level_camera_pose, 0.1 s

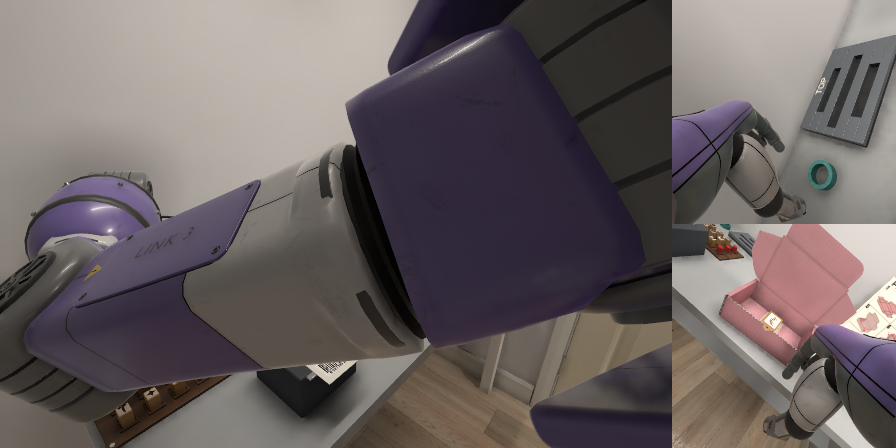R 420 318 605, 0 100 1, -84 0 54, 32, tips 15 15 124, 15 79 126, 6 43 74, -10 40 66. L -337 350 551, -20 98 -5, 21 0 -98, 39, tips 14 -10 124, 15 -84 125, 6 -44 74, -10 -40 66. Base. Camera 449, 0 39 92, 100 -1 0
R605579401500600501416500554032t500500500i500500500m500500500r500500500 L416587388480598495521500402039t500500500i500500500m500500500r500500500 B500500500

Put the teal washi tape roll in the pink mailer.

L416591389480598495521500402031t501493500i501508500m500500499r500500499
